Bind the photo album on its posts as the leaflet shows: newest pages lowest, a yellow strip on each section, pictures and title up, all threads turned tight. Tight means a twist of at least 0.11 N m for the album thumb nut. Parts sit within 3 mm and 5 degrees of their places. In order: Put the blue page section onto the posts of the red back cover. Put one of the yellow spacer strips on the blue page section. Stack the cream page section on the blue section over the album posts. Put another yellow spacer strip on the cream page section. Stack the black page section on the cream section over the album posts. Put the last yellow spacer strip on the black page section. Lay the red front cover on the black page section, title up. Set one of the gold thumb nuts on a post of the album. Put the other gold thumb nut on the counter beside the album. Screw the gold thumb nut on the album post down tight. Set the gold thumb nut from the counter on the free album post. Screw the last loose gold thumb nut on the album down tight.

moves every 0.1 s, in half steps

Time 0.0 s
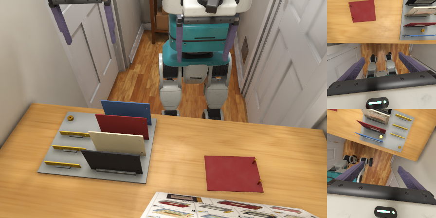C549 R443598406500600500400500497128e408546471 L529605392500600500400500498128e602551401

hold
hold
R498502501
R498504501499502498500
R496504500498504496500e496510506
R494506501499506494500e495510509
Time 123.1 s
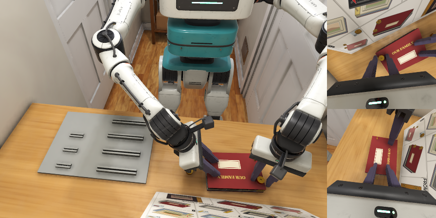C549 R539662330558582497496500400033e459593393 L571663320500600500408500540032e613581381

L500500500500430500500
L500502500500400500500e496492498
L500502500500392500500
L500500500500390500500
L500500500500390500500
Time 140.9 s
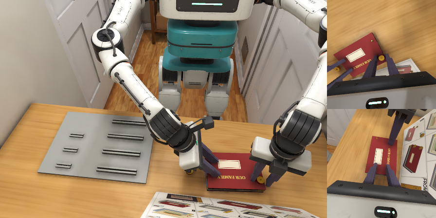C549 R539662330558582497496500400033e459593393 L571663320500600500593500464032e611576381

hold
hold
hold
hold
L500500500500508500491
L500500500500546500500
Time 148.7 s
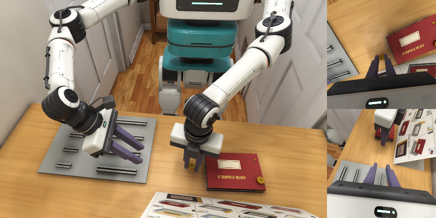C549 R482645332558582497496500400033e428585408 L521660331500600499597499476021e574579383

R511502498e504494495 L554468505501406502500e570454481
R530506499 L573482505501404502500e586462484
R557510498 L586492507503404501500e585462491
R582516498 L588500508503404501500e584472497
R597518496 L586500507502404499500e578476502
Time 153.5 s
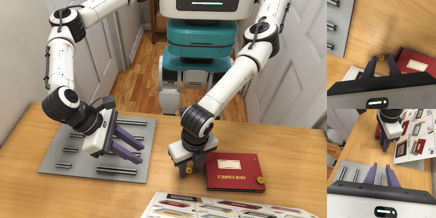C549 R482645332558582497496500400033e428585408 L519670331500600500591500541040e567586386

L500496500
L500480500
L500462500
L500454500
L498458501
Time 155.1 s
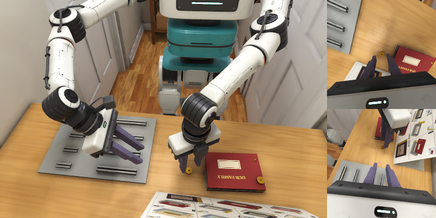C549 R482645332557582497496500400033e428585408 L519660331500600500591500541040e569580385

L499528503
L501534502
L500532500
L500530500
L500524500
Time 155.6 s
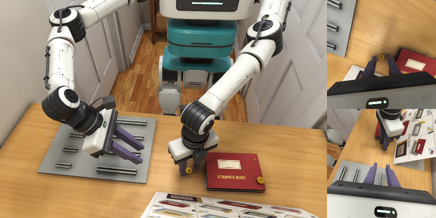C549 R482645332557582497496500400033e428585408 L519668331500600500591500541040e568585386

L500514500
hold
L499500498
hold
hold
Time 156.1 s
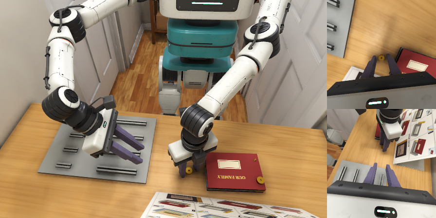C549 R482645332557582497496500400033e428585408 L518670331500600500591500541040e567586386

L500500500500500500475
hold
hold
hold
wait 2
L500496500
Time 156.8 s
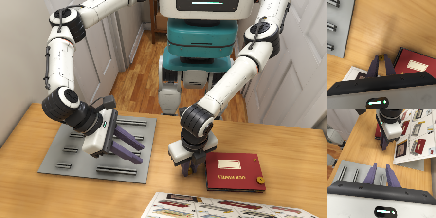C549 R482645332558582497496500400033e428585408 L518670331500600500591500541021e567586386

L500478500500500500492
L503456501500494500500
L514438501500468500500
R503500501 L534432503500438500500
R521504499 L570454505501424502500e588438476
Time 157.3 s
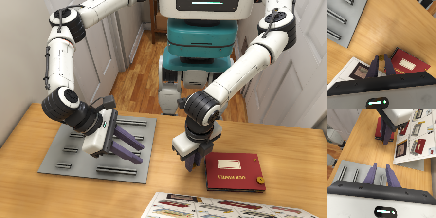C549 R482645332558582497496500400033e428585408 L522658331500600499579501562021e575576383

R543508498 L603482509503420501500
R570512496e522498482 L617496509503420501500
R593514496 L619498508503420501500
R605516496 L613500510503420501500
R609520496 L601504510502422499500
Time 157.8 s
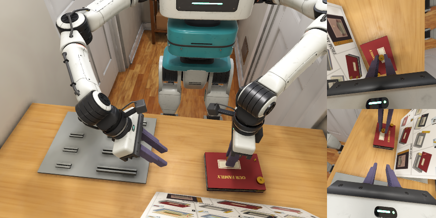C549 R502649332557582498496500400033e435586402 L552655333499600499515501599021e605564381

R611520495 L570512505502422499500
R609520496e559504470 L539520503502426499500
R602518495 L514516501502454499500
R592514494
R571512498
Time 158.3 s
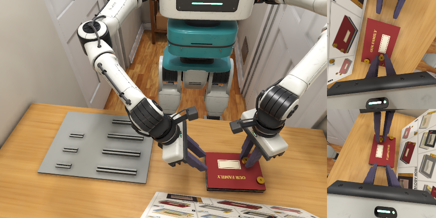C549 R531654330557582498496500400033e452588394 L562658334500600500465500594021e612562383

R548510499
R527510498
R515514498
R509514499
R507510500
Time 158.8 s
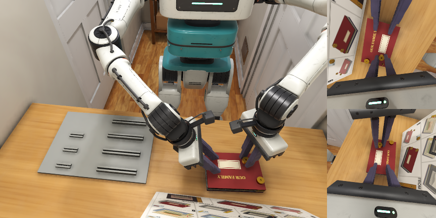C549 R539657330558582497496500400033e458591393 L562658334500600500466500594021e612562383

hold
R500502500
hold
hold
L521504508
L541508515
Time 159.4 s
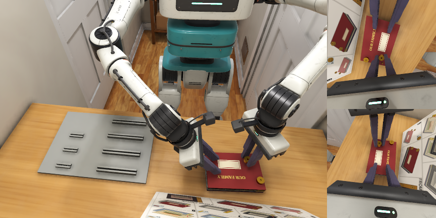C549 R539658330558582497496500400033e458591393 L565659335500600500466500594021e614562383

L546508515
L540508513
L524508509
L508508502
L500510500
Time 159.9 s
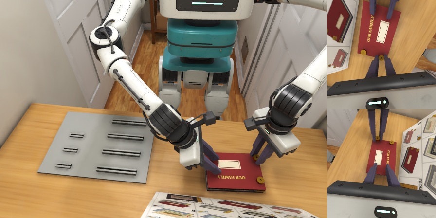C549 R539658330558582497496500400033e458591393 L572661337500600500466500594021e621562385

L497508499
L498508501
L500510500
L500512500
hold
hold
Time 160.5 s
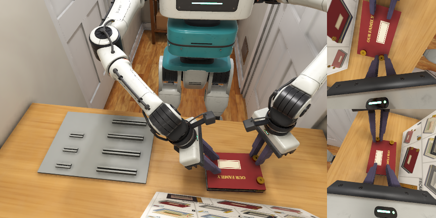C549 R539658330558582497496500400033e458591393 L572662337500600500466500594021e621563385

L501498497
L501492497
hold
L500494500
L501496502
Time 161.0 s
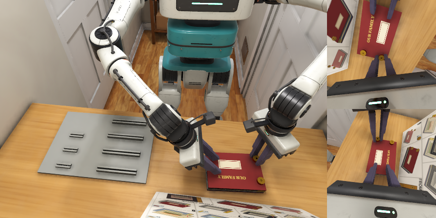C549 R539658330558582497496500400033e458591393 L572662337500600500466500594021e621562385

L502498503
L499500503
R500500500 L498500504
L497500502
L497502499
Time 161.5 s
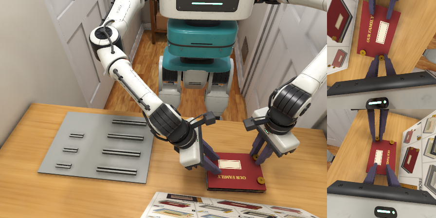C549 R539658330558582497496500400033e458591393 L572661338500600500466500594021e621562385

hold
L498502497
L501502497
L502504499
L503506501
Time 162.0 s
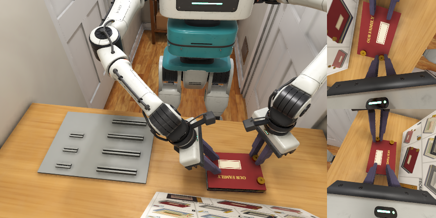C549 R539658330558582497496500400033e458591393 L572661337500600500466500594021e621562385

L503508501
L503510501
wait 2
L503496501
L499482498
L479480492
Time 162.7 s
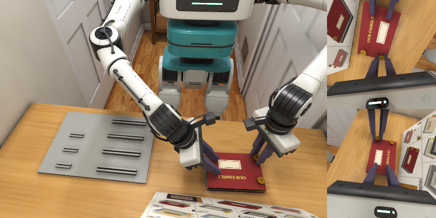C549 R539658330557582497496500400033e458591393 L572660337500600500466500594021e621561385

L460486487
L456496484
L463500485
L480500493
hold
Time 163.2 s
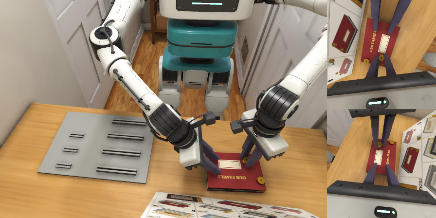C549 R539658330557582497496500400033e458591393 L562658334500600501466500594021e612563383

hold
L500500500
hold
hold
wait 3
L520504507
